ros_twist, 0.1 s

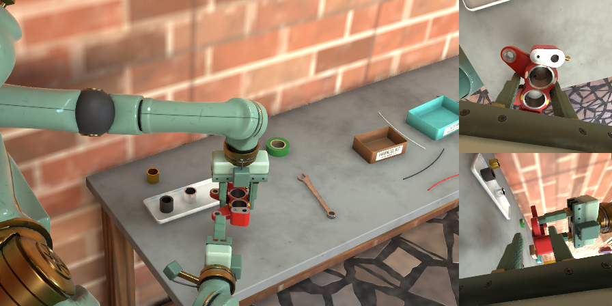R 511 -2 127, 57 82 1, 0 -1 100, 42. L 586 47 132, 1 0 -100, 87 -49 0, 48. Camera -77 -835 1071, 47 65 -59, 83 -55 6

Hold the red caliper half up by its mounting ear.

right_twist: {linear: {x: 0.059, y: 0.078, z: -0.004}, angular: {x: 0.00, y: 0.00, z: 0.00}}
right_gripper: {position: 0.042}
left_twist: {linear: {x: 0.005, y: 0.002, z: -0.002}, angular: {x: 0.00, y: 0.00, z: 0.00}}
left_gripper: {position: 0.008}
